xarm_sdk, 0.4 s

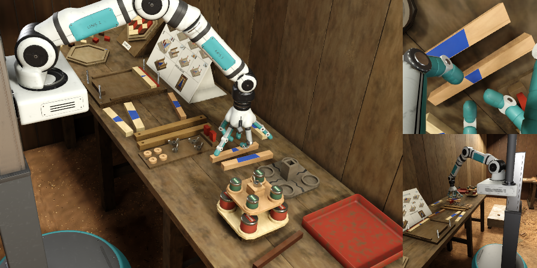R 658 -205 860, 0 0 -100, -3 100 0, 36, tips 0 -26 133, 113 -37 129, 15 21 133, -15 21 132, -112 -37 129. Base. Camera -156 -1343 1827, 42 72 -56, 88 -47 5
arm.set_servo_cartesian([657.7, -205.4, 859.6, 180.0, 0.1, -178.3])
arm.set_gripper_position(192)
arm.move_thumb(0.0, -25.7, 132.6)
arm.move_index(112.6, -36.7, 129.4)
arm.move_middle(15.0, 20.7, 132.8)
arm.move_ring(-15.3, 21.3, 132.4)
arm.move_little(-112.5, -36.7, 129.1)
base.move(0.0, 0.0, 0.0)

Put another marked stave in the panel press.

arm.set_servo_cartesian([657.9, -189.5, 817.8, 180.0, 0.1, -178.3])
arm.set_gripper_position(158)
arm.move_thumb(0.0, -22.8, 131.0)
arm.move_index(112.6, -36.4, 129.2)
arm.move_middle(14.0, 19.1, 131.8)
arm.move_ring(-14.0, 19.3, 131.7)
arm.move_little(-110.6, -36.0, 131.5)
